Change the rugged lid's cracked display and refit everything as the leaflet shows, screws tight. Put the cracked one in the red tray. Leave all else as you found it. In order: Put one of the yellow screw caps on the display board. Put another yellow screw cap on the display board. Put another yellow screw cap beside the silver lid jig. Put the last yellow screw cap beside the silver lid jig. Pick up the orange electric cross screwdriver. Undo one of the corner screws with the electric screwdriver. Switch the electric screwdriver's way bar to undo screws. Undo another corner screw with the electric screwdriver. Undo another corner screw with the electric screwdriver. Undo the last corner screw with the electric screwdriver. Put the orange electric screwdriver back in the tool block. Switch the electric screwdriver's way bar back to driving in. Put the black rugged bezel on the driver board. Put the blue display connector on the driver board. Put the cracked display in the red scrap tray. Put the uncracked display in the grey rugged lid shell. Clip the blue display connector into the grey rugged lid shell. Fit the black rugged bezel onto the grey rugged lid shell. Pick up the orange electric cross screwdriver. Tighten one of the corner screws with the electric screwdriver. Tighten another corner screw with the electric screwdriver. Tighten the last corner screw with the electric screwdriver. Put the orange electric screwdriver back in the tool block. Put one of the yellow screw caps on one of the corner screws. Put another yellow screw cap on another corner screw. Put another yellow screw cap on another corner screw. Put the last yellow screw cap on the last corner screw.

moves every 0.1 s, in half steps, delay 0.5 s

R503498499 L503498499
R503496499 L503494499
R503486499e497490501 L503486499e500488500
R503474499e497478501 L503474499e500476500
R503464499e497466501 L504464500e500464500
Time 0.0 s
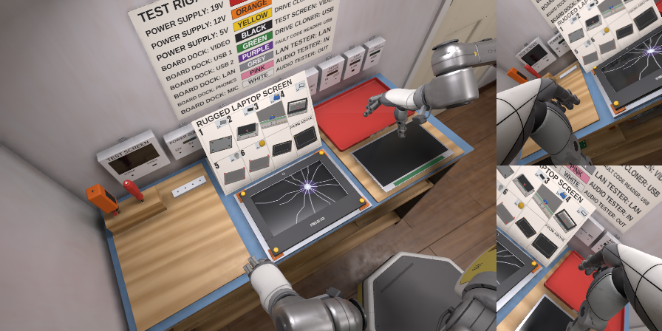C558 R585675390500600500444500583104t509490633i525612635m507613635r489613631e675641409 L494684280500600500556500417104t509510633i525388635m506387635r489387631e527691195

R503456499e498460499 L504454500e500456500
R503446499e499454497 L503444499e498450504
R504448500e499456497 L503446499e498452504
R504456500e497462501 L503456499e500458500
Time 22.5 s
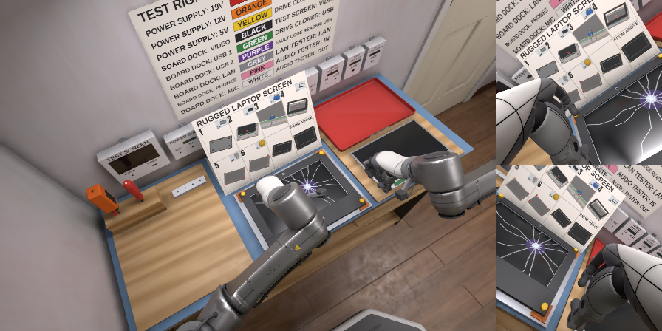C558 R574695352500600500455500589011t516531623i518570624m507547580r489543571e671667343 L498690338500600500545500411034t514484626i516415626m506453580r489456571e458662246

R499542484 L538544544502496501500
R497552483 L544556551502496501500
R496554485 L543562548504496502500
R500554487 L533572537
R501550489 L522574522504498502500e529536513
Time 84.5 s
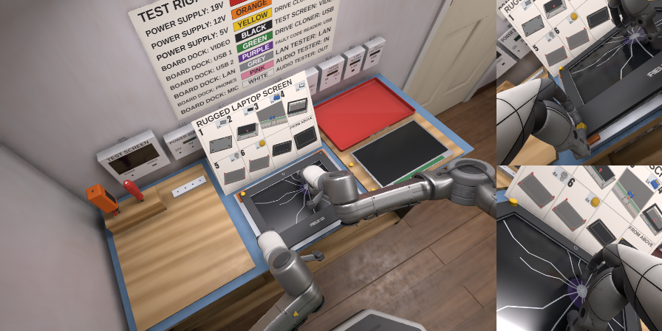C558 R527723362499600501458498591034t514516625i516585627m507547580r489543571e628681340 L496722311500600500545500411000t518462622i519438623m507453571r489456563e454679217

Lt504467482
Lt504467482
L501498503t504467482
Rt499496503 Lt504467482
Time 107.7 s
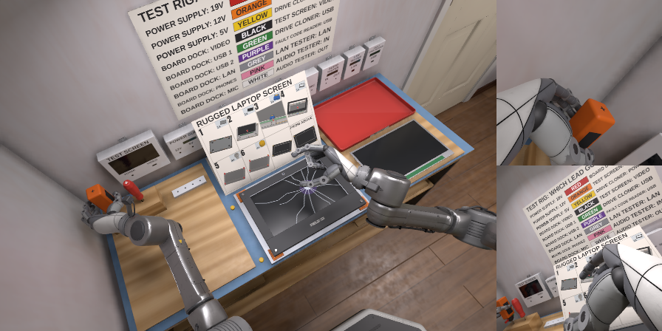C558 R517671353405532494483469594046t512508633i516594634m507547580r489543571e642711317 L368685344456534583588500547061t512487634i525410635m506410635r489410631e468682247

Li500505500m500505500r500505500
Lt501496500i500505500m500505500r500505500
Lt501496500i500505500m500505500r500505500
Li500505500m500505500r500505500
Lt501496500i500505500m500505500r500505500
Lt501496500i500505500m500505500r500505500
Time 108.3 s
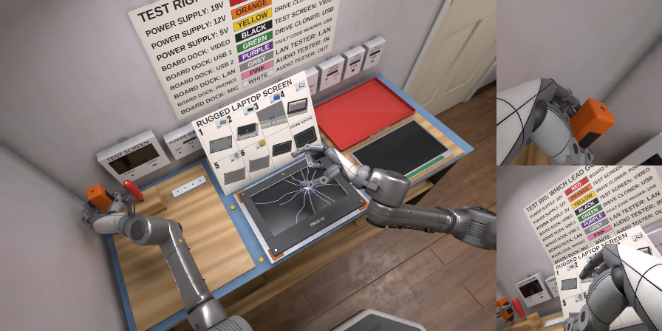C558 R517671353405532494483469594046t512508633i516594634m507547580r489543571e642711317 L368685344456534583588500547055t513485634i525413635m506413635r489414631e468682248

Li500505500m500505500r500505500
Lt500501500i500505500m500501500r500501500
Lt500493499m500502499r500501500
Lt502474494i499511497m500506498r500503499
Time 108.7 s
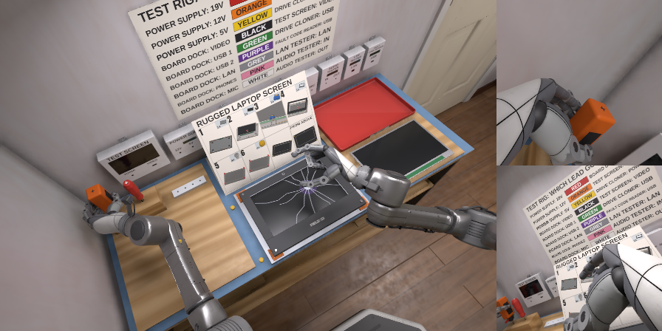C558 R517671353405532494483469594046t512508633i516594634m507547580r489543571e642711317 L368685344456534583588500547046t513481634i525419635m506419635r489419631e468682248

Lt504459486i498519493m500511496r500506499
Lt505456483i498523492m500513495r500507498
Lt505457483i498525492m500515495
Lt505457483
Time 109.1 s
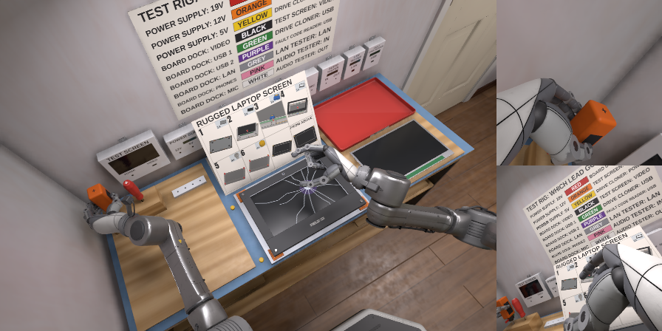C558 R517671353405532494483469594046t512508633i516594634m507547580r489543571e642711317 L368685344456534583588500547040t514480634i525424636m506423636r489423632e468682248

Lt505457483
Lt505457483
Lt505456483
Lt505456483
Lt505456483
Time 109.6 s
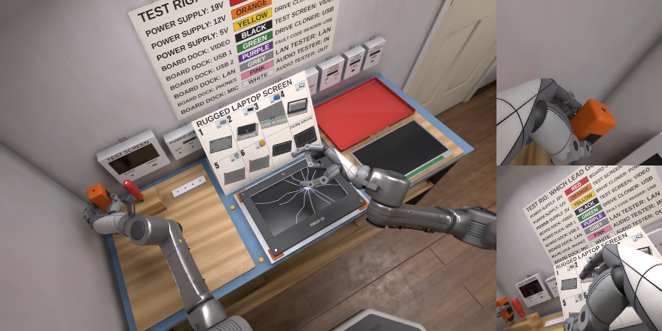C558 R517671353405532494483469594046t512508633i516594634m507547580r489543571e642711317 L368685344456534583588500547035t514476634i526425635m507424635r489423631e468682248

L504492497t505456482
L503480499t505456482e496488504
L503462499t505456482e491482504
L505440498t505456482e490478506
L506428496t505456483e491476509
L507422495t505456483e490474506
L514428489t505456482e488482496
L540444469500506500500t505456482
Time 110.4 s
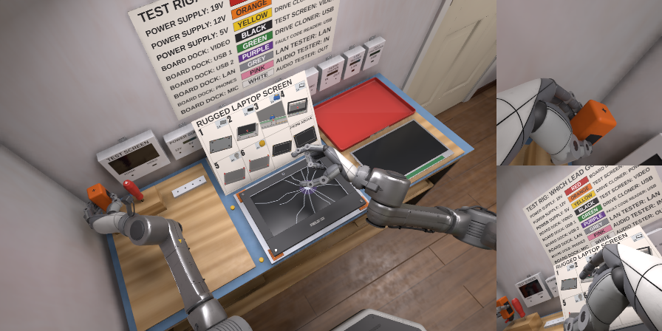C558 R517671353405532494483469594046t512508633i516594634m507547580r489543571e642711318 L368683344456534583588500547035t514476634i526425635m507424635r489423631e467681247

L567464447500512500500t505456482m499514496
L585476438500514500500t505456482
L593478444502514501500t505456482e498546425
L600484465500514500500t505456482e505538442
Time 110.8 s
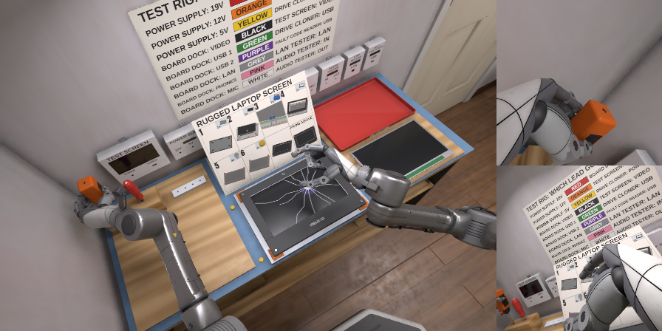C558 R517671353405532494483469594046t512508633i516594634m507547580r489543571e642711317 L368671344456535583588500547035t514476634i526425635m507424635r489423631e465678247

L607490487500514500500t505456482e513534466
L610494504500512500500t505456482e517530488
R503498499 L611496516500512500500t505456482e521528504
L610498522500512500500t505456482e524526514
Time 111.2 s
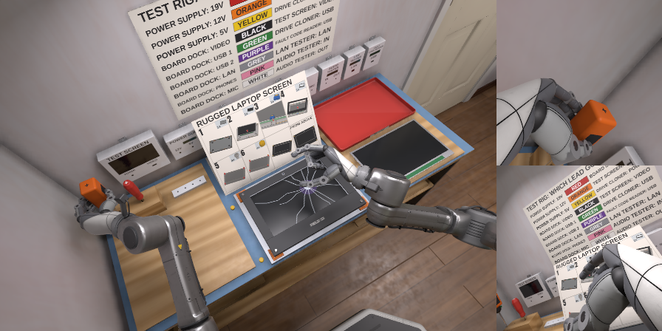C558 R517671353405532494483469594046t512508633i516594634m507547580r489543571e642711318 L383662333462535586591500541035t514476634i526425635m507424635r489423631e462688230

L610498522500510500500t505456482i496524492e527524518
L611498520500510500500t505456482e528522521
L611496520500510500500t505456482e528520525
L610498522500510500500t505456482e529520528
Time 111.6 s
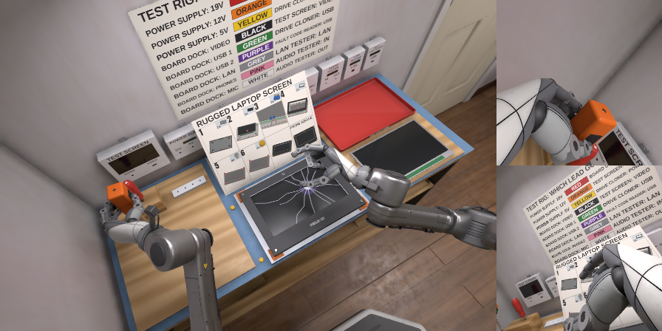C558 R517671353405532494483469594046t512508633i516594634m507547580r489543571e642711318 L405661331469534589594500533035t514476634i526425635m507424635r489423631e466694226

L610498522500510500500t505456482e529518531
L610498522500510500500t505456482e533518532
L610496522500510500500t505456482e534516535
L610496522500512500500t505457482e537514539
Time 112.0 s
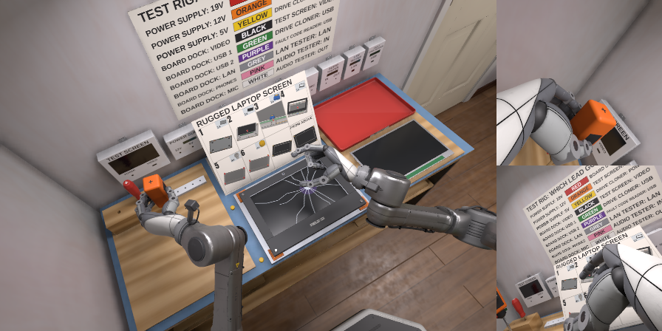C558 R517671353405532494483469594046t512508633i516594634m507547580r489543571e642711317 L428661335475534591596500526035t514476634i524425635m506424635r488424631e471699229

L612498523500512500500t505457482e538514539
L613498521500510500500t505457482e540512540
L611498520500510500500t505457482e542508541
L610496522500510500500t505457482m500514495e544508542
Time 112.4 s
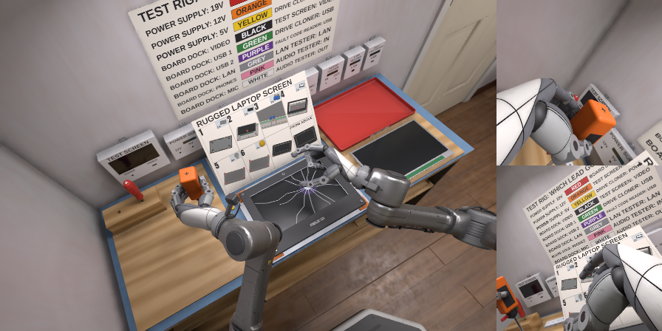C558 R517671353405532494483469594046t512508633i516594634m507547580r489543571e642711318 L450661340481534592598500520035t514476634i524425635m506424635r488424631e478703236

L610496522501510498500t504457482e547506544
L606498520501510498500t504457482e546504541
L600496519500510500500t504457482e545502539
L579496513500508500500t504457482e535502529
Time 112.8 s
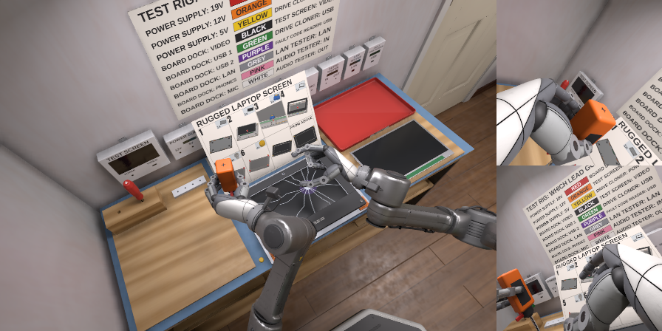C558 R517671353405532494483469594046t512508633i516594634m507547580r489543571e642711318 L473661345488535593599500513035t514476634i524425635m506424635r488424631e486706244

L552496508500506500500t504457482
L523498503t504457482
L507498499t504457482
Lt504457482
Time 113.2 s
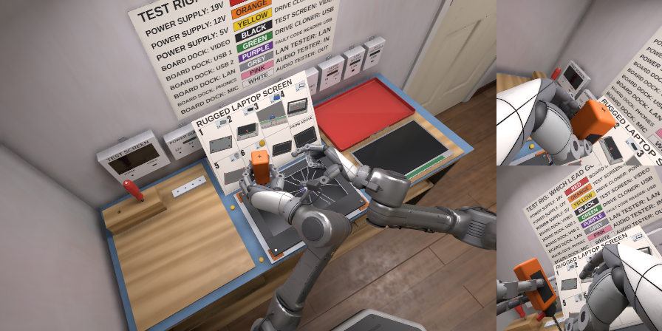C558 R517671353405532494483469594046t512508633i516594634m507547580r489543571e642711317 L496661349494534594600500506035t514476634i524425635m506424635r488424631e496707253

Lt504457482
Lt504457482
Lt504457482
Lt504457482
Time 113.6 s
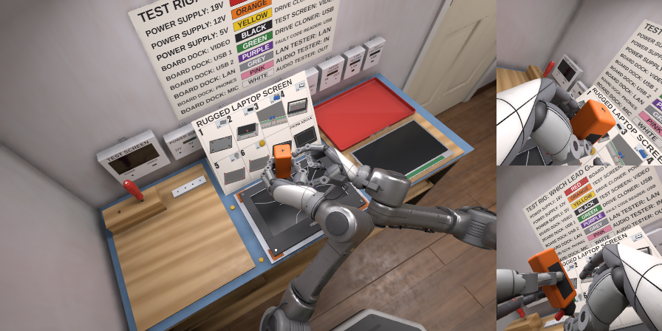C558 R518671353405532494483469594046t512508633i516594634m507547580r489543571e642711317 L505661351497535594600500503035t514476634i524425635m506424635r488424631e499707255

L500498496t503457482
Lt503457482
Lt503457482
Lt503457482
Lt503457482
R495500497 Lt503457482
R484504496 Lt503457482
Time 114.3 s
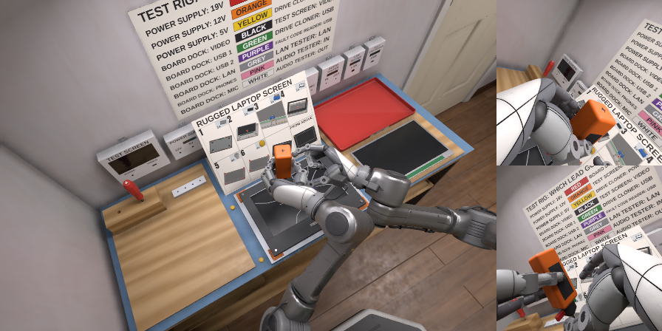C558 R517671353405532494483469594046t512508633i516594634m507547580r489543571e642711317 L505661351497535594600500503035t514476634i524425635m506424635r488424631e499707255

R473506495 Lt503457482
R466510496500502500500 Lt503457482
R462512495e463502493 Lt503457482r501506499
R461512494 Lt503457482
R464510495 Lt502457482
R470508496 Lt502457482
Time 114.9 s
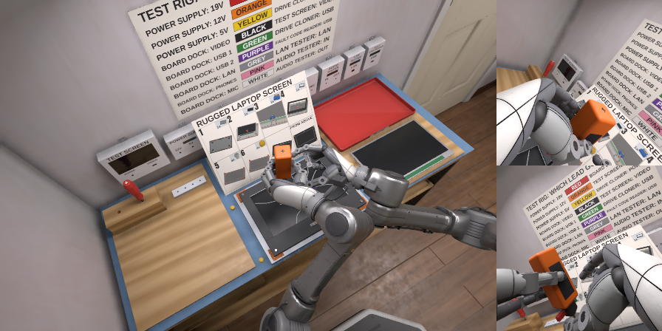C558 R515672353405532494483469594046t512508633i516594634m507547580r489543571e639711317 L505661351497535594600500503035t514476634i524425635m506424635r488424631e499707255

R480506495 Lt502457482
R491502496 Lt502457483i499525492
Lt502457483
Rm499500502 Lt502457483m499515495
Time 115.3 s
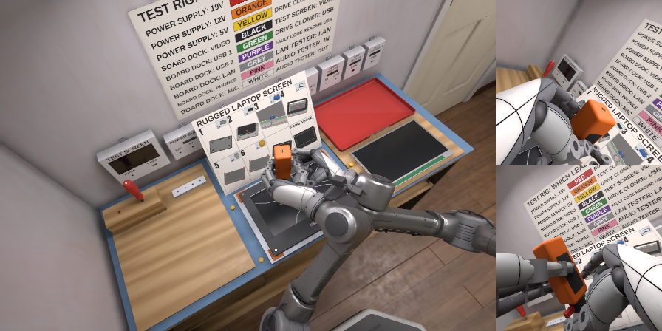C558 R507675352405532494484469594046t512508633i516594634m507547580r489543571e631712315 L505661351497535594600500503035t514476634i524425635m506424635r489424631e499707255

Lt502457483i497524492
Rt501503497i500496497m500500502 Lt502457483
Rt501504495i500495495m500500501 Lt502457483
Rt501504495i500496495 Lt502457483
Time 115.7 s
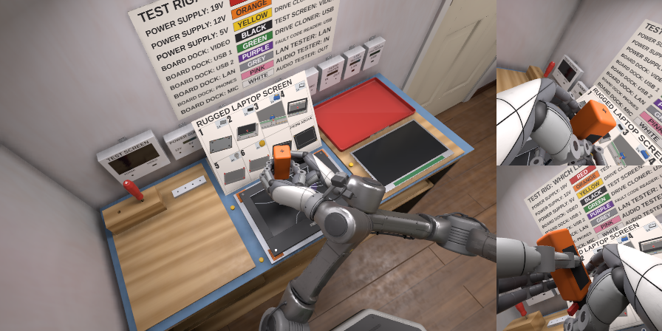C558 R504676352405532495484469594046t512508633i516594634m507547579r489543571e629712313 L504661351497535594600500503035t514476634i525425635m507423635r489423631e499707255

Rt500500501i500496495 Lt502457483
Ri500495495 Lt502457483
Rt500499502i500495495 Lt502457483
Rt500500501i500496498 Lt502457483
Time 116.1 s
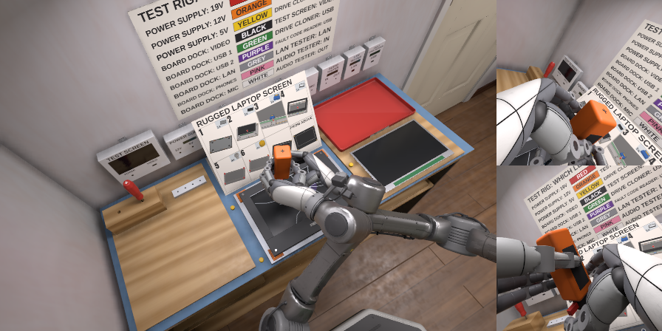C558 R504676352405532495485469594042t512510630i516589631m507547579r489543571e629712313 L505661351496535594600501504035t514476634i526425635m506423635r489423631e499707255

Ri501496499 Lt502457483
Ri501495500 Lt502457483
Rt501505498i501498499 Lt502457483
Rt501511497i501494498m500500499r500500498 Lt502457483
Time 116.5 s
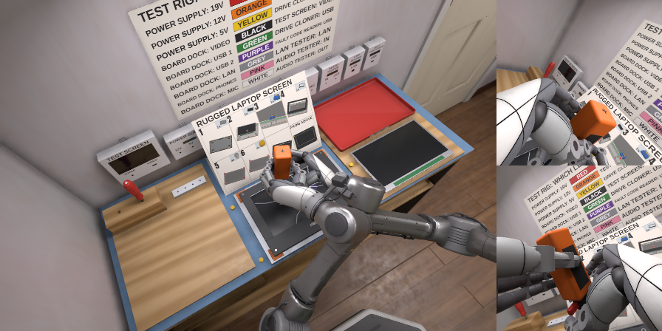C558 R504676352405532495485469594039t512509631i516582624m506547579r489543571e629712313 L505661351496535594600501504035t514476634i525425635m506423635r489423631e499707255

Rt501516497i501489497m500500497r500500497 Lt502457483
Rt501517498i501488497m500500497r500500497 Lt502457483
Rt501512497i502488497m500500497r500500497 Lt502457482
Rt501512495m501500497r500500497 Lt502457482
Rt501512495m501500497r500500497 Lt502457482
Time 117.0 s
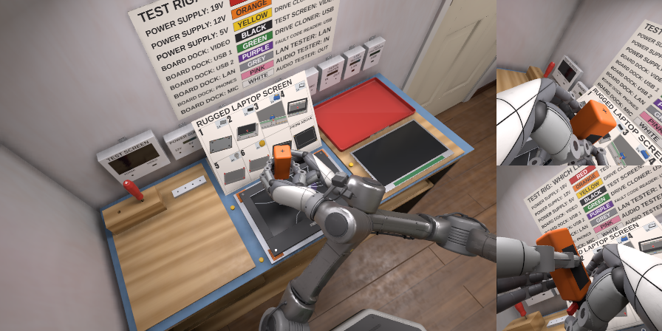C558 R504676352405532495485469594036t513511630i517580623m506547578r489543571e629712313 L505661351496535594600501504035t514476634i525425635m506424635r489423631e499707255

Rt501512496m500500497r500501497 Lt502457483
Rt500512497m500500497r500501497 Lt502457483
R498496495500498500500t500512498m500500497r500501497 Lt502457483
Rt500512498m500501497 Lt502457483
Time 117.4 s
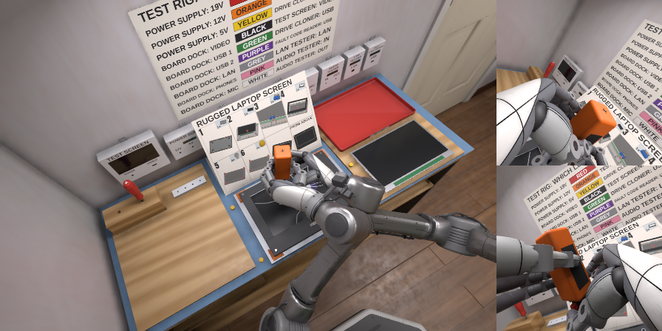C558 R504676352405532495484470594028t514518628i517576623m507547573r489543566e629712313 L505661351497535594600500503035t514476634i525425635m506424635r489423631e499707255

Rt500512498r500501498 Lt502457483
Rt500506500i501494499m500500499r500501500 Lt502457483
Rt500499500i500499500m500499502r500500501 Lt502457483
Rt500499501i500501500 Lt502457483
Rt500499501r500499501 Lt502457483
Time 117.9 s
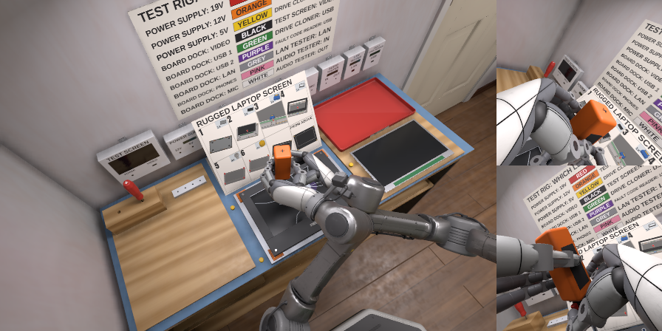C558 R503676352405532494484470594028t514518626i517576622m507548569r489545562e629712313 L505661351497535594600500504035t514476634i525425635m506424635r489423631e499707255

Rt500499502 Lt502457483
R500498496t500498502i500501500 Lt502457483r499506499
Rt499495505i500504502 Lt502457483
Rt498492506i500509508m500501504r500499504 Lt502457483
Rt498492504i500512511m500500506r500499506 Lt502457482
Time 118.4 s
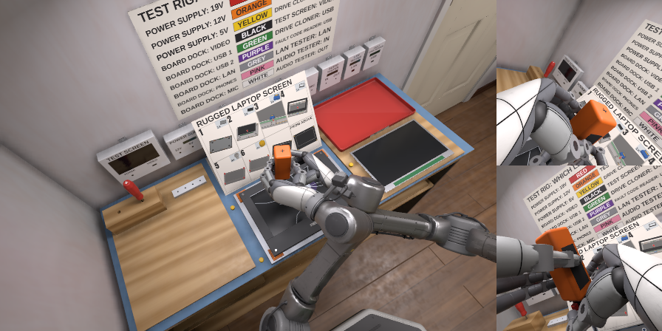C558 R503676352405532494484470594032t513516628i517579622m507548569r489545563e629712314 L505661351497535594600500503035t514476634i525425635m506424635r489423631e499707255

Ri500508508m500500506r500499506 Lt502457482r500507499
Rt500499500i500504503m500500506r500500504 Lt502457483
Rt500501500m499500507r500500503 Lt502457483
R504494496t500502499m499501508 Lt502457482
R517490497m499501509 Lt502457482r500508498
R536484500t500500499m500501508 Lt502457482
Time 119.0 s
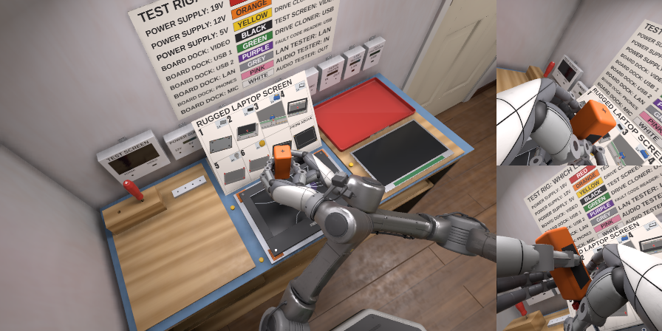C558 R504676352405532494484470594046t511507634i517591633m507548573r489543567e629712314 L505661351497535594600500503035t514476634i525425635m506424635r488423631e499707255

R557480502m500500504 Lt502457482
R562478502500500500500m500499497e556490522 Lt502457482
R549482500m500499494 Lt502457482
R530488499 Lt502457482
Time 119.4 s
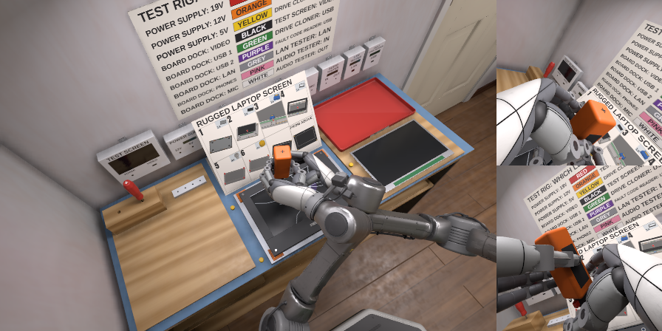C558 R504675352405532494484470594046t512508634i517593634m506547581r489543571e630712314 L505661351497535594600501503035t514476634i525425635m506424635r489423632e499707255

R512494499 Lt502457482
Lt502457482
Lt502457482
Lt502457482
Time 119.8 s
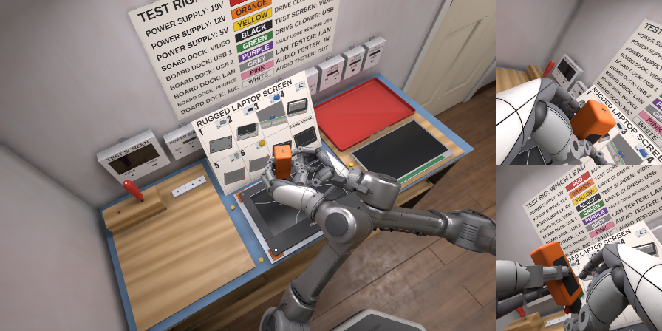C558 R515672353405532494484470594046t512508633i517593634m506547584r489543571e640711317 L505661351497535594600500503035t514476634i525425635m506424635r488423631e499707255

Lt502457482
Lt501457482
R500498496 Lt501457482
Lt501457483
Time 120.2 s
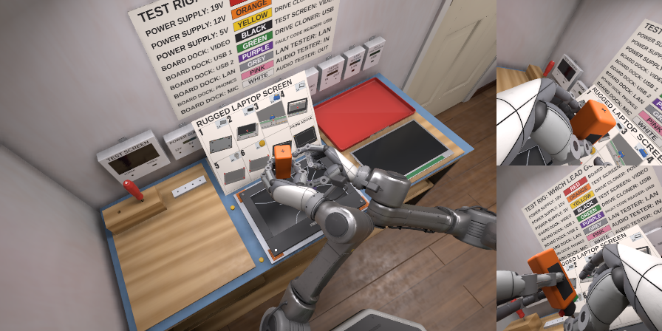C558 R517671353405532494484470594046t512508633i517593634m506547580r489543571e642711317 L505661351497535594600500503035t514476634i525425635m506424635r488423631e499707255

Lt501457483
Lt501457482
Lt501457482
L498498499t501457482
R504498500502496496500 L486502502t501457483m500514496
R509500504506492492500 L468508506500498500500t501457483
R515504510512486486500 L440516512502494501500t501457482e472498479
R521506513516480481500 L417524519502492501500t501457482m500514495e463496472
